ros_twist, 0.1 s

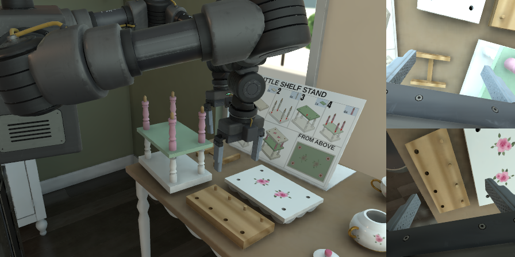R 508 -155 158, -2 6 -100, 99 15 -1, 110. L 585 61 163, 2 -17 -99, -98 -20 1, 110. Base. Camera 110 -825 567, 35 86 -38, 93 -38 1

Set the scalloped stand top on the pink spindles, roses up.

right_twist: {linear: {x: 0.156, y: -0.146, z: -0.107}, angular: {x: 0.11, y: -0.01, z: 0.08}}
right_gripper: {position: 0.110}
left_twist: {linear: {x: 0.075, y: -0.132, z: -0.178}, angular: {x: 0.15, y: 0.03, z: 0.03}}
left_gripper: {position: 0.110}
cmd_vel: {linear: {x: 0.000, y: 0.000}, angular: {z: 0.00}}
